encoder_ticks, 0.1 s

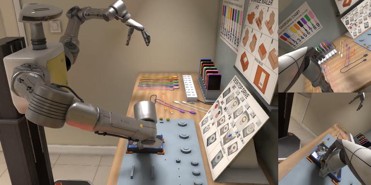R joints 79 75 -101 100 -39 48 92, 513 -217 52, 0 4 -100, -15 99 4, 4, tips 17 36 123, 19 64 124, 7 49 68, -11 46 60. L joints 61 119 -36 137 100 -65 47, 451 418 336, 0 0 -100, -100 0 0, 104, tips 9 10 133, 25 -112 135, 6 -113 135, -11 -113 131. Torso joints 643. Base. Camera 604 -1133 662, -9 92 -38, 100 9 -2
2943,2898,902,3191,1608,2592,3090,4,17,36,123,19,64,124,7,49,68,-11,46,60,2742,3407,1639,3604,3183,1312,2586,104,9,10,133,25,-112,135,6,-113,135,-11,-113,131,643,0,0,2048

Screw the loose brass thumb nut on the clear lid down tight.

2965,2795,909,3066,1601,2849,2833,11,16,30,123,18,70,124,7,48,74,-11,45,66,2742,3408,1638,3604,3184,1313,2585,104,9,10,133,25,-112,135,6,-113,135,-11,-113,131,643,0,0,2048
